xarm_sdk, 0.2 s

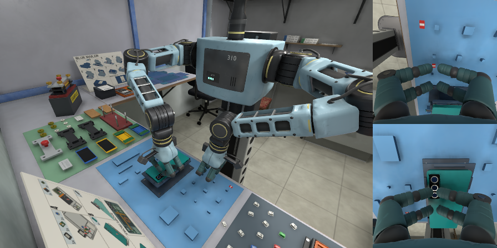R 456 19 56, -4 1 -100, 1 -100 -1, 4, tips 19 -10 109, 19 10 109, -19 10 109, -19 -10 109. L 345 126 32, 1 -14 -99, 100 8 0, 6, tips 19 11 109, 19 -11 109, -19 -11 109, -19 11 109. Base. Camera 725 354 506, -64 -57 -52, -67 74 0
right.set_servo_cartesian([456.3, 19.2, 55.7, -179.5, 2.1, 0.4])
right.set_gripper_position(31)
right.move_thumb(18.6, -10.2, 109.4)
right.move_index(18.6, 10.1, 109.1)
right.move_middle(-18.6, 10.2, 109.2)
right.move_ring(-18.6, -10.4, 109.0)
left.set_servo_cartesian([344.7, 125.7, 32.0, 179.9, 7.8, 94.7])
left.set_gripper_position(49)
left.move_thumb(18.5, 11.4, 109.4)
left.move_index(18.6, -11.2, 109.1)
left.move_middle(-18.6, -10.9, 108.8)
left.move_ring(-18.6, 10.9, 109.1)
base.move(0.0, 0.0, 0.0)

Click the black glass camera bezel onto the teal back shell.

right.set_servo_cartesian([456.0, 19.4, 43.8, -179.7, 2.1, 0.5])
right.set_gripper_position(30)
right.move_thumb(18.6, -10.6, 108.7)
right.move_index(18.6, 10.0, 109.2)
right.move_middle(-18.6, 10.4, 109.4)
right.move_ring(-18.6, -10.7, 109.2)
left.set_servo_cartesian([344.6, 125.5, 32.1, 179.9, 7.8, 94.7])
left.set_gripper_position(46)
left.move_thumb(18.5, 11.4, 109.5)
left.move_index(18.6, -11.1, 109.2)
left.move_middle(-18.6, -11.4, 109.0)
left.move_ring(-18.6, 11.1, 109.3)
base.move(0.0, -0.2, 0.0)
